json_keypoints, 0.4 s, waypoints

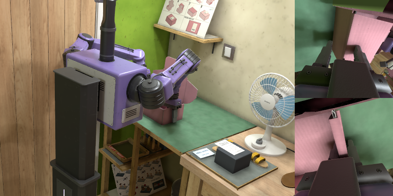R 521 -49 21, -1 -16 -99, -14 -98 16, 22. L 555 183 107, -7 -50 -87, -13 -86 50, 57. Base. Camera -941 -1041 864, 72 58 -38, 66 -75 10
{"right": {"points": [521.6, -30.6, 139.2, 523.7, -28.7, 17.4, 517.6, -69.9, 24.0]}, "left": {"points": [563.5, 242.2, 210.6, 550.2, 150.0, 125.9, 560.1, 215.5, 87.6]}, "base": [0.0, 0.0, 0.000]}

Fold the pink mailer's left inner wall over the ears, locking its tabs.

{"right": {"points": [525.3, -30.9, 119.8, 525.3, -32.6, -1.8, 520.0, -70.5, 4.9]}, "left": {"points": [556.5, 198.5, 209.2, 544.4, 115.6, 115.1, 555.0, 184.6, 84.0]}, "base": [-0.1, 0.0, 0.000]}
